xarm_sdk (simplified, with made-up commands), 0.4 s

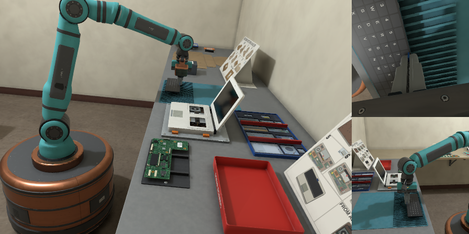R 59 669 35, 1 0 -100, 36 93 0, 1. Camera 1367 155 478, -84 33 -43, 32 94 9
arm.set_servo_cartesian([58.6, 669.2, 35.4, 179.8, 0.4, 159.0])
arm.set_gripper_position(8)

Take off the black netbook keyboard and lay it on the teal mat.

arm.set_servo_cartesian([18.0, 672.8, 14.1, 180.0, 0.1, 159.0])
arm.set_gripper_position(0)
